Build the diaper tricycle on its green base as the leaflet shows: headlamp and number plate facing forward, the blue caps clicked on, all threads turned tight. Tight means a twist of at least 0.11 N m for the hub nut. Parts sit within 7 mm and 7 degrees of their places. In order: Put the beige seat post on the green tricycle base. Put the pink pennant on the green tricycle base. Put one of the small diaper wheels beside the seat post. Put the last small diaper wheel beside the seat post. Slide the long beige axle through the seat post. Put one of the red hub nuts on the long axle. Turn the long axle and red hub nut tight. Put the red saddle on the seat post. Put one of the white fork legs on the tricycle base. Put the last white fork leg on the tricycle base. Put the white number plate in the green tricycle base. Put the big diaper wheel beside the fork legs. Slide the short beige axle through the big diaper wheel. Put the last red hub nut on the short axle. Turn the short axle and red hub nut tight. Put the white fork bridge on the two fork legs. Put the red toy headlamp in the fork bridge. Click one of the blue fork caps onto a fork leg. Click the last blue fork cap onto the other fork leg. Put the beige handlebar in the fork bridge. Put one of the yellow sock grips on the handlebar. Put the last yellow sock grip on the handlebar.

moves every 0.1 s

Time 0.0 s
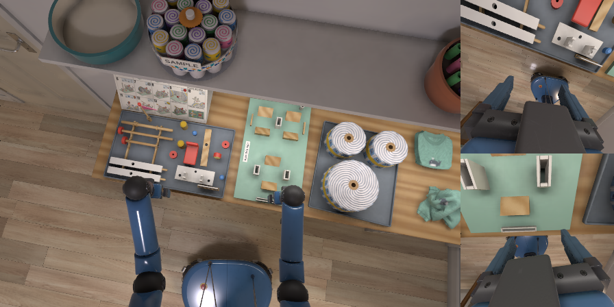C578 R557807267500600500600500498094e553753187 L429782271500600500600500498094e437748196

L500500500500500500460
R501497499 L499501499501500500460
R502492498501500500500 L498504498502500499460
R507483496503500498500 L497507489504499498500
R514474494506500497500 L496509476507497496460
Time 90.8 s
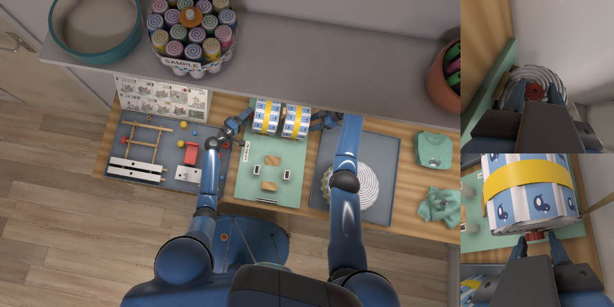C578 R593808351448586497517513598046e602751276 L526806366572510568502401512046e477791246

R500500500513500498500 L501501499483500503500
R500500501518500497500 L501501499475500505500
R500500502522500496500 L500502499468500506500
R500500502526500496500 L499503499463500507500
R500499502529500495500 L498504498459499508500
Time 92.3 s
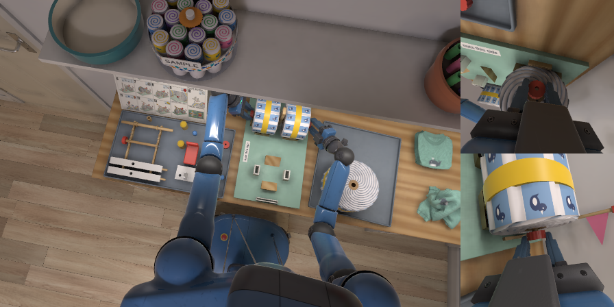C578 R593808353462551578510419558034e591789232 L526808363557581485518506598034e483759292

hold
R500500500495500501500 L500500501506500499494
R500500500487500503500 L501500502517500497500
R499500499480500504500 L501500503529500494500
R499500498475500505500 L500500502537500493500
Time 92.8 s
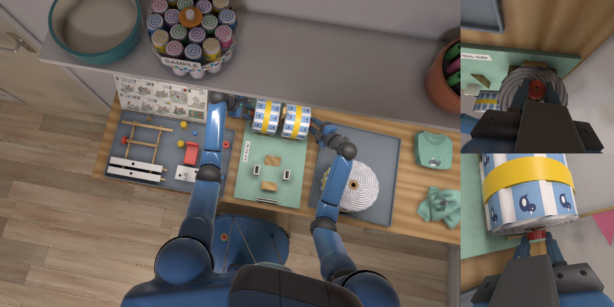C578 R594808353461563567512431571034e593786238 L526808364561579505517481597034e482770282

R499501498472500506500 L500499502541500492500
R499501498470501506500 L501498503542501493500
R499500498470501505500 L501497503542501493500
R499500498471500505500 L502497502542501492500
R499500499473500506500 L501497502540501493500
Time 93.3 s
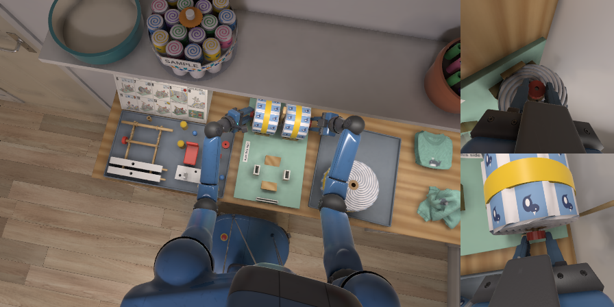C578 R593808352454585526516480597034e598770261 L526807365570545555509417555034e478789253

R499500499476501505500 L501497502535500495500
R499499500480501504500 L500497501529500496500
R499499500485501503500 L500498501522500497500
R499498501491501502512 L500499501514500498512
hold
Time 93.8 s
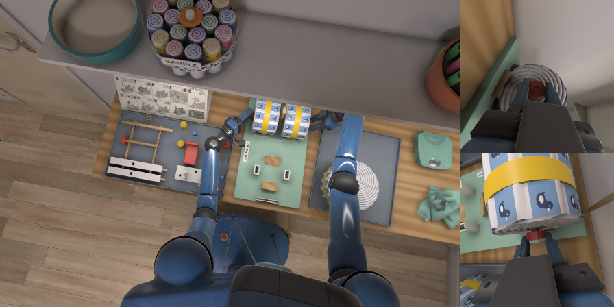C578 R593809351448585496517515597034e602751276 L526806366572508568501401511034e477791246

R500499501
hold
R500501500500500500500
L500500500
R500500501503500500500 L500500500497500501500
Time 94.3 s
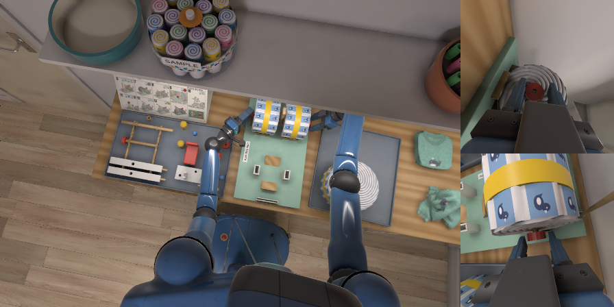C578 R593808351448585496517515597046e602750277 L526806366572508569502400510046e477791247

R500501500508500499500 L500501499490500502500
R500500500513500498500 L500501499482500503500
R500500501518500497500 L500501499475500505500
R500500501522500496500 L500502499469500506500
R500500501526500495500 L499503498463500507500
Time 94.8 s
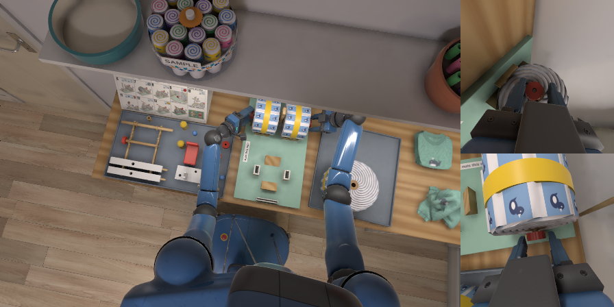C578 R593808352452586520517487598046e599767264 L527807365571537560508411545046e478790251

R500499502528501495500 L499504498459499508500
R500498503529501495500 L499503498458499508500
R500498503530500495500 L499503497458500508500
R501499502530500495500 L499502496457500508500
R501499502528500496500 L499500496461500507500
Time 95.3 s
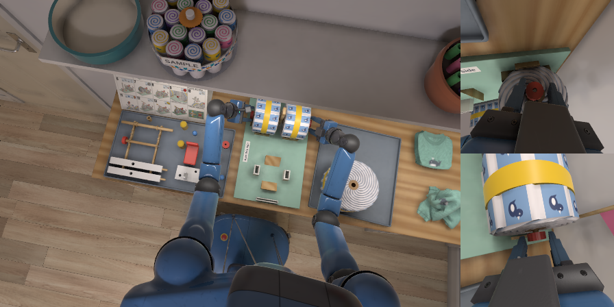C578 R593808353459570559514441580046e593785241 L526809364563575519516463591046e481774278

R501498502524500496500 L499499496467501506500
R500499501516501497500 L500499496478501505500
L500499498490500503500
hold
R500499499
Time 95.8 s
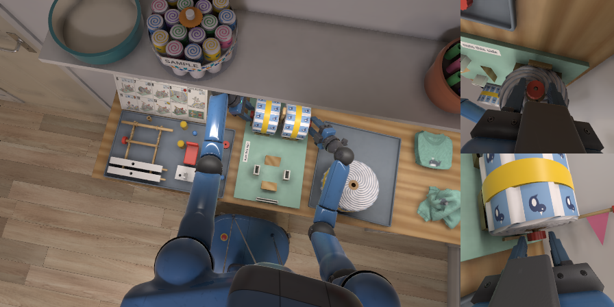C578 R593808353463551578511420558046e591789232 L526808363557581485518506598046e483759293

hold
R500500500500500500483 L500500500500500499482
hold
hold
hold
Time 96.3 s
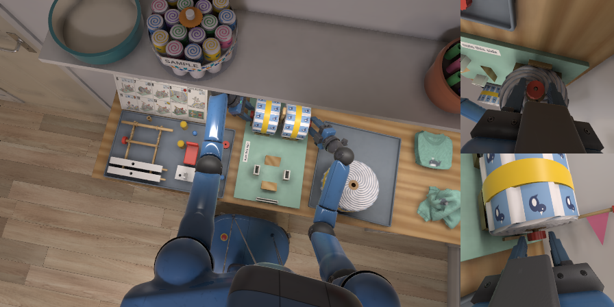C578 R593808353463551578511420558046e591789232 L526808363557580485518506598046e483759293

hold
hold
hold
R500499500500500500495
R500499499496499501500 L500500500507500499500
R500500499488499502500 L501500501518500497500
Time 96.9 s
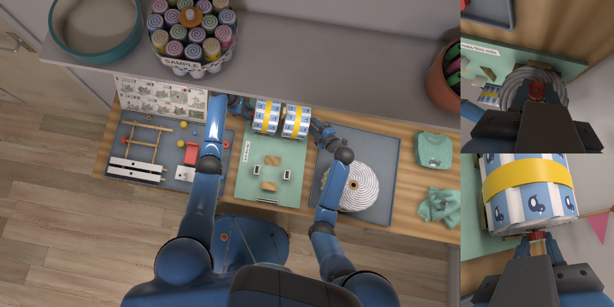C578 R593807353462553576511421560034e591788233 L526808363558581488518502598034e483761291

R499501498480500504500 L501500502528500495500
R499501497474500505500 L501499503536500494500
R499501498472500506500 L501498503541500493500
R499501498471500506500 L501497503543500492500
R499501498470500506500 L501497503542500492500
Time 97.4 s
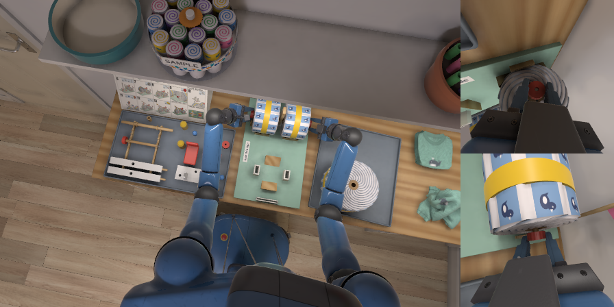C578 R593808352456578544515458589034e596778251 L526808365567564538514439578034e479784264

R499500498470501505500 L501496502542500492500
R499500498473501505500 L501496502540500492500
R499500499477501504500 L500496501535500493500
R499500499481500504500 L500497501528500495500
R499499500485500503500 L500497501522500496500
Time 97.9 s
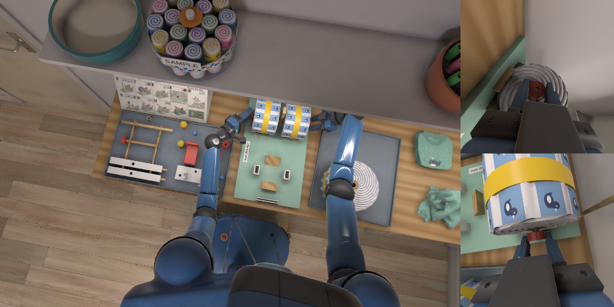C578 R593808351449586504517506598034e601757272 L527806366572518567504403522034e477791247

R499499500490500502512 L499498500514500497512
hold
R500500500 L500500500502500500500
hold
hold
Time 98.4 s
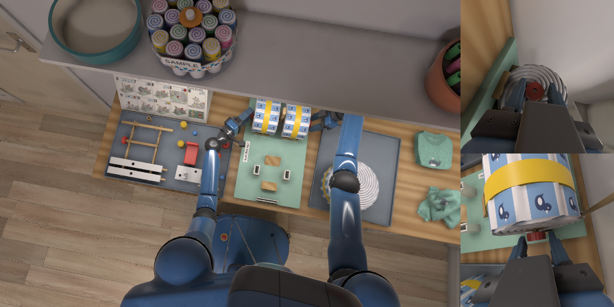C578 R593808351448585496517515598046e602750277 L526806366572508569502400509046e477791246

hold
R500500500503501499500 L500500500496500500500
R500500501507501499500 L500500500489500501500
R500500501513500498500 L501500499482500503500
R501499501518500497500 L501501498475500505500
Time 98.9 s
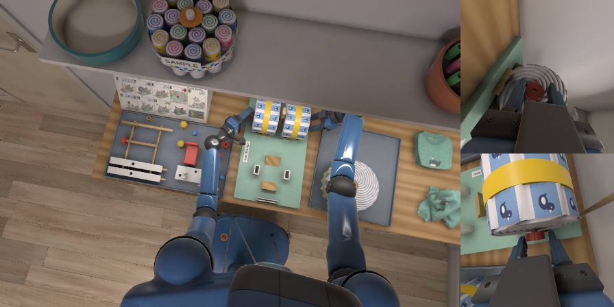C578 R593808352450586506518504598046e601758271 L527806366572519567504403524046e477791247

R500500501522500496500 L500503498469500506500
R500500501526500495500 L499503499463500507500
R500499502529500495500 L499503499459500508500
R500499503530500495500 L498503498458500508500
R500499503529500495500 L499503497458500508500
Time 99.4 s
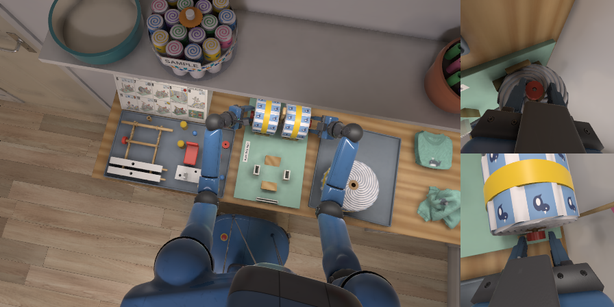C578 R593808352457577547516455588046e596779250 L526808365567565536514442580046e479783265

R501499502529500495500 L499502496458500508500
R501498501528500496500 L499500495461500508500
R500498501524501496500 L500499496467500507500
R500499501516501497483 L500499497477500505483
R500499500507500499500
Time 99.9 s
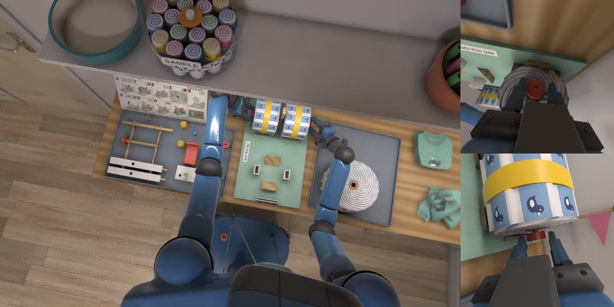C578 R593807353463552577511420559046e591788233 L526808363557581487517504598046e483760291

L500500499498500500500
L500500499
hold
hold
R500500500496500501500 L500500501506501499494
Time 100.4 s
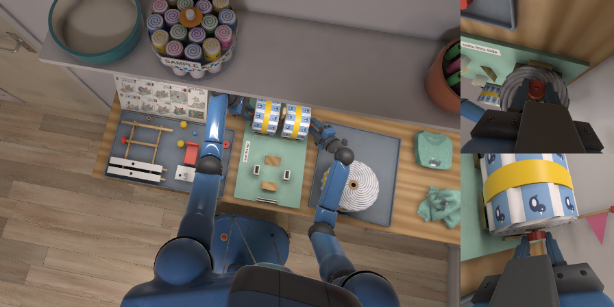C578 R593807353463551578511419558034e591789232 L526808363557581485517506598034e483760292

R499501499488500502494 L500500502517501497500
R499501499480500503500 L500500502529500495500
R499501498474500505500 L501499502537500493500
R500501498471500506500 L501498502540500492500
R500501498470500506500 L501498503542501492500
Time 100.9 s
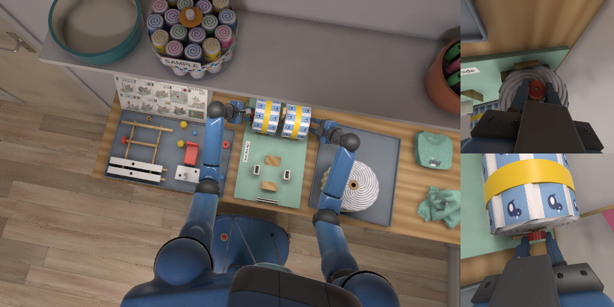C578 R593808352458574553515448584034e595781247 L526808364564571528515453587034e480780270

R500501498470500505500 L501497503543501492500
R499500498471500505500 L501496502542501492500
R499500498473501505500 L501496502539501493500
R499500499476501504500 L500497502535500493500
R499499500481500503500 L500498501529500494500
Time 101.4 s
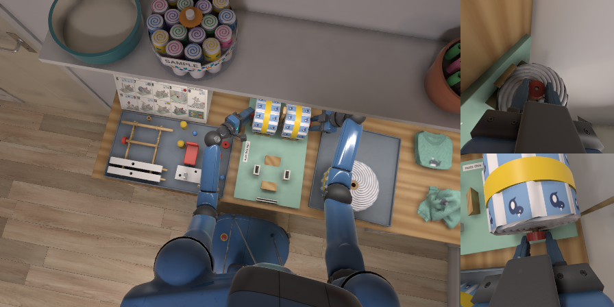C578 R593809351450586509517499599034e600761269 L527806365572525565506405531034e477791248

R499499500486500503500 L500498501522500496500
R499499500491500502512 L500499501514499498512
R500499500496500501500 L500499501
L500499501
hold
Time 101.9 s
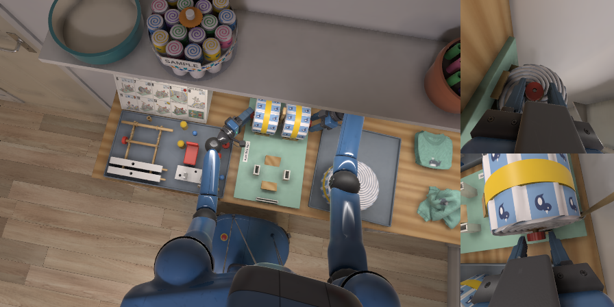C578 R593808351448585496517515597046e602750277 L527806366572507569501400509046e477791246

R500501500503500499500 L500501499496501501500
R500500501508500499500 L501501499490501502500
R500500501513500498500 L501500499482500503500
R501500501518501497500 L501501498475500505500
R500500501522501496500 L500503498469500506500
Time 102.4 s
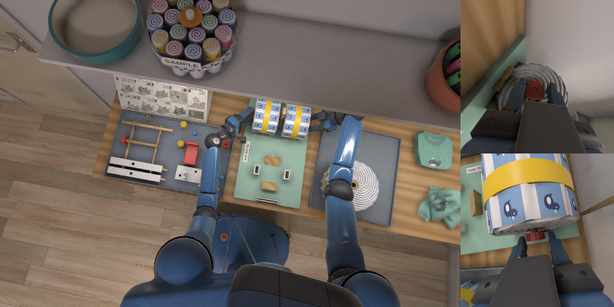C578 R593808352451586512517496598046e600763268 L527806365572528564506406534046e477790248

R500500501526500496500 L499503499463500507500
R500499502528500495500 L498503499459500508500
R500499503529500495500 L498503498458499508500
R500499503530500495500 L499503497458499508500
R501498502530500495500 L500502496458500508500
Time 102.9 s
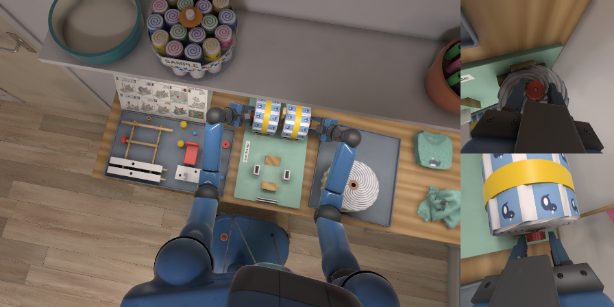C578 R593808353458572555515446583046e595782246 L526808364564572526515455588046e480779271

R501498501528500495500 L500500495461501507500
R500499501524501496500 L499499496467501507500
R500499501516501498483 L499499497477500505482
R500499500507500499500 L500499498490500502500
hold
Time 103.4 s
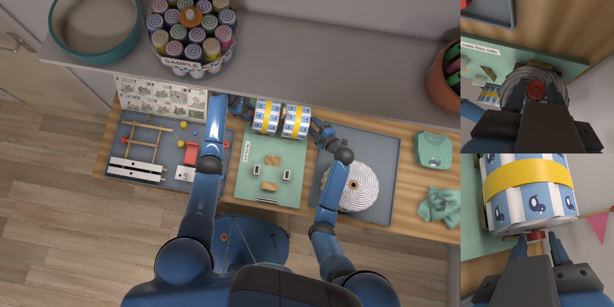C578 R593808353463551578511419558046e591789232 L526808363557581485518506598044e483759292

L500500499500500500500
hold
hold
R500500500496500501500 L500500501506500499500
R499500500490500502494 L500500502515500497500
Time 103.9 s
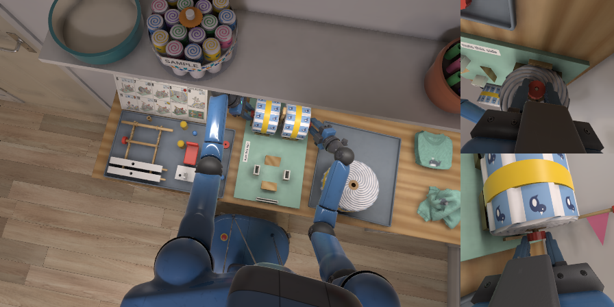C578 R593808353462552576511421560034e591788233 L526808363557581488518502598034e483761291

R499501499483500503500 L500500502525500495500
R499502498477500504500 L501500502533500494500
R500502498474500505500 L501499502537500493500
R500501498474500505500 L501498503538500493500
R500501499474501505500 L501498503538500493500
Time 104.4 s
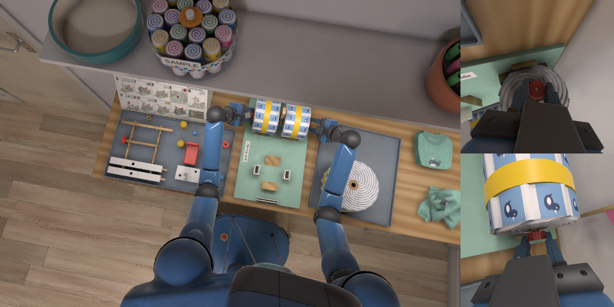C578 R593808352458574553514448584034e595780249 L526808364565571529515451586034e480782266

R499501498474501505500 L501497503539500492500
R499500498475501505500 L501497502537500492500
R499500499477500505500 L501496502534501493500
R499500499480500504500 L501497501529500494500
R499500498484500503500 L500498501524500496500
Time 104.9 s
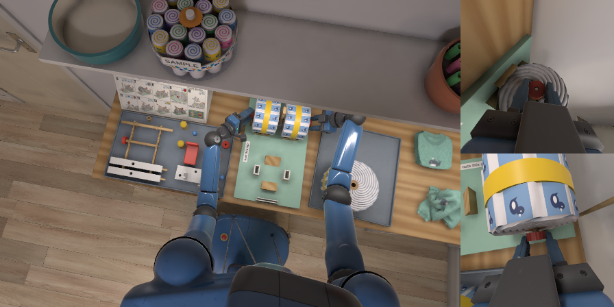C578 R593809351451586513517495598035e600763267 L527807365572527565505406533034e477791248

R499499499489500502504 L500498501516500498500
L500498501508500499500
R500499500498500500504
hold
hold
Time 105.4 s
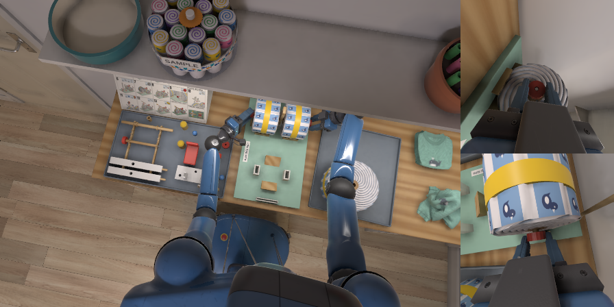C578 R593808351449586504517505598034e601758272 L527806365572515567504402519034e477791246

hold
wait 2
R500500500495500501500 L500499500505500499500
R500500500491500501500 L500499500510500498500
R500500499492500501500 L500499501508500498500
L500499501
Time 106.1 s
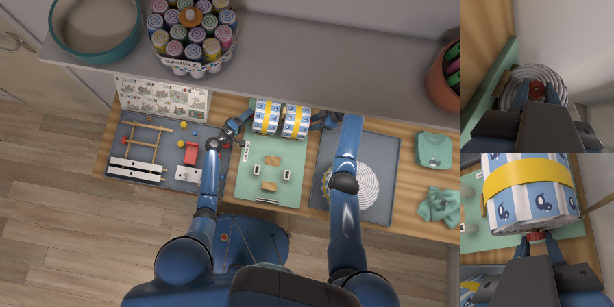C578 R593809351448585498517513598034e602752276 L527806365572509569501401511034e477791246

hold
hold
R500499500498500500512 L500499501502500500512
hold
hold
hold
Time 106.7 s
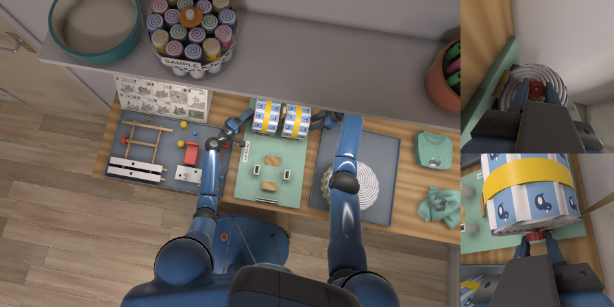C578 R593809351448585497517514598034e602751276 L527806365572509569501401511034e477791246

hold
hold
R500500499503500500500 L501500499497500501500
R500500500508500499500 L501500498490500502500
R500500500513500498500 L501500498482500503500
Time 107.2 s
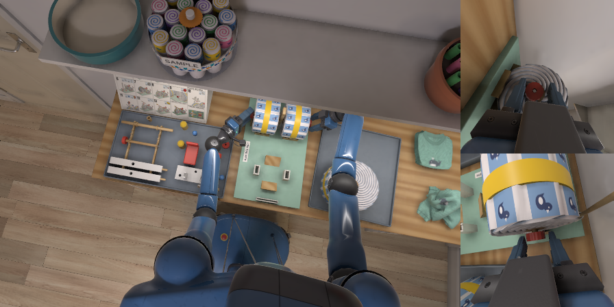C578 R593809351449586501517509598046e601755274 L527806366572513568503401516046e477791246

R500500501517500497500 L500501499475500505500
R500500501520500496500 L499503500471500506500
R500500501521500496500 L499503500470499506500
R500500501516500497481 L499502499477499504481
R500499501507500499500 L499500499489500502500
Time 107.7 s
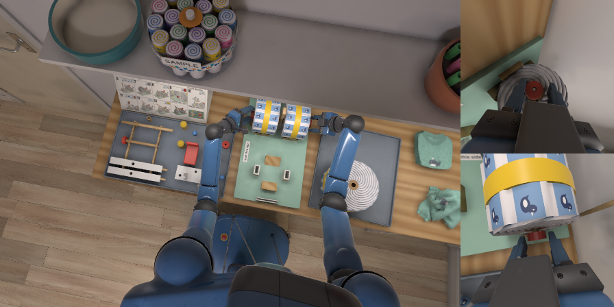C578 R593808352454584530517475595046e598772259 L527807365569549553511421560046e478788255

hold
R500500500
hold
hold
R500500499497500501492 L500499501505500499492
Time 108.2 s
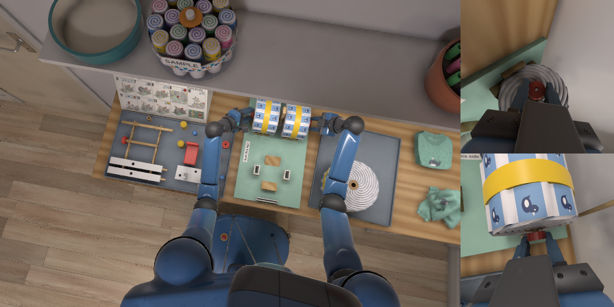C578 R593808352454583531517474595035e598773258 L527807365569551551512422562034e478788256

R500500499491500502500 L500499501514500497500
R500500499485500502500 L501498501523500495500
R500500499482500503500 L501497501527500494500
R499501499483500503500 L500497502525500495500
R499501499486500502500 L500498502521500496500
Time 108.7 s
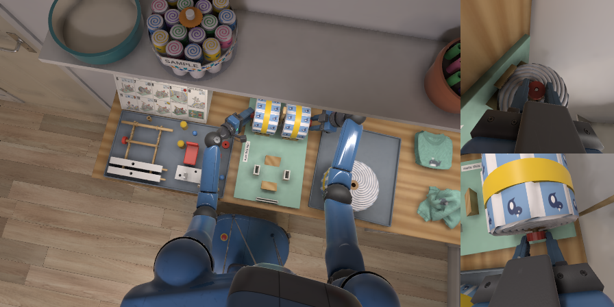C578 R593809352450586512518497598035e600762268 L527807365572525565506405530034e477791248

R499499499491500501500 L500498501513499497500
L500499500506499498500
hold
hold
R500500499493500502500 L501498501506500499500
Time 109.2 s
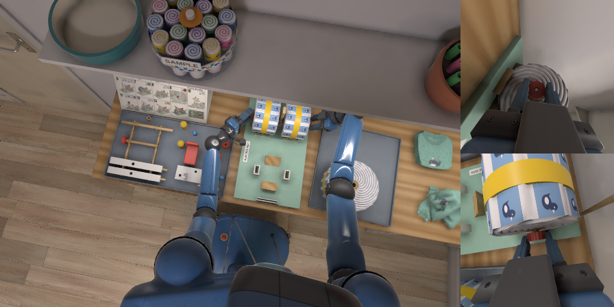C578 R593808351450586506517504598034e601758271 L527806365572516567504402519034e477791246

R500500499489500502500 L501498501510500498500
R500499499491500501500 L500498501509499498500
hold
hold
hold
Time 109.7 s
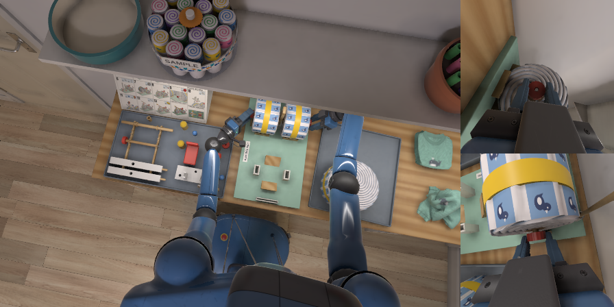C578 R593809351448586498517513598034e602751276 L527806365572509569502401511034e477791246

R500499499499500501512 L500499501502500500512
L500499501
hold
hold
R500500500499500500500
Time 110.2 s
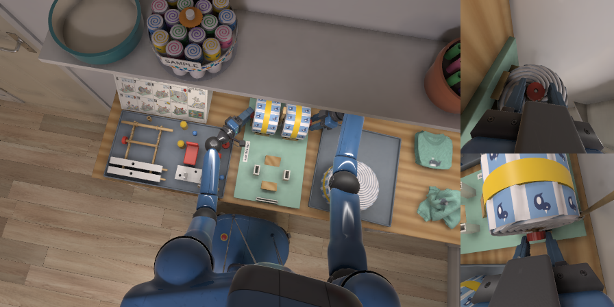C578 R593809351448585497517514598034e602751276 L527806366572508569502400509046e477791247

hold
hold
hold
R501497500 L499500498
R503494500 L495499495499500500500
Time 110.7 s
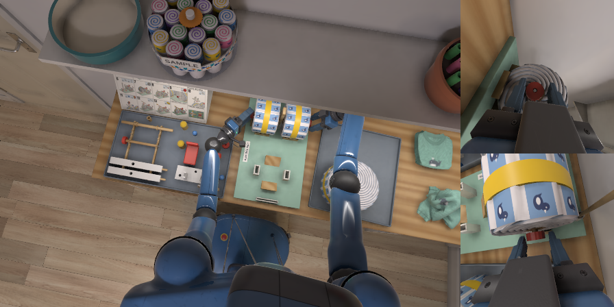C578 R593808351448585496517515597046e602750277 L526806365572508569502400509046e477791246

R507489501501500500500 L491499491
R510484501 L487498487499500500500
R517481504507502499500 L485497486
R528481508516506499500 L484495491500501503500
R535483506522510500500 L483493493500503507526
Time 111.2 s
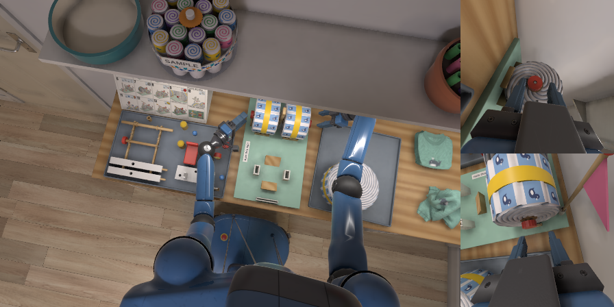C578 R603799354449585514523498597046e606754273 L519804360573511568505401511046e475793240

R535483502525512499500 L479490493501505513500
R533483497526512499500 L474490490502506518500
R529477490528513498500 L468491481502507523500
R525469482529513497500 L463494470502508527500
R521464475529512497500 L459496462503509530500
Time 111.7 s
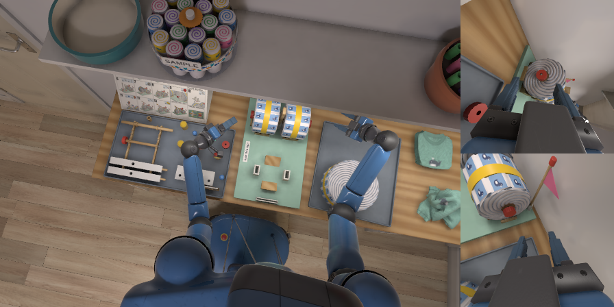C578 R620786349461566564543452576046e607776250 L502800349570539559546411504072e473793237

R515462471528511497500 L456496456503510534500
R508467475523509498500 L455497454502510537500
R502478486516507498500 L455498455501510538500
R499489496510504499500 L454502459501509538500
R498496501 L450508463501508538500
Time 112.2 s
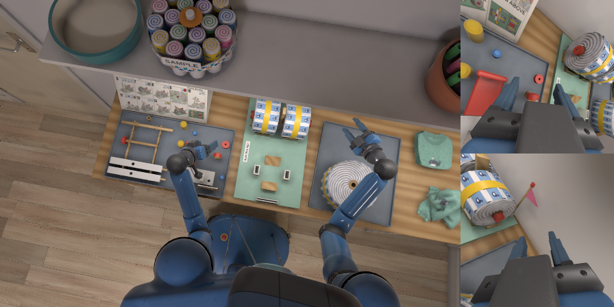C578 R622773340473543586549429551046e601787232 L476800325538576552591461490072e473794229

L450516468500508535500
R500499500 L455523476500507528500
L465526485500505520500
L478523493500503512500
L489516498
